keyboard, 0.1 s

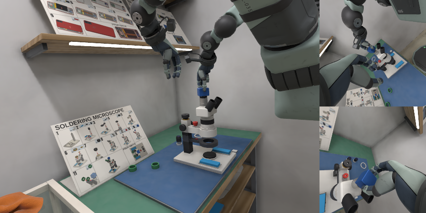R 177 79 770, -1 100 1, 0 -1 100, 37, tips 13 15 104, 20 64 105, 6 64 105, -8 36 47. L 41 6 594, 1 100 0, -59 0 -81, 30, tips 12 -18 105, 20 -60 105, 5 -61 105, -9 -34 55. Base. Camera 420, -2 18 98, 99 11 0

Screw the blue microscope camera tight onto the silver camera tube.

R> a1 r1 x14 thumb -1 -9 3 index 0 4 0 middle -1 4 1
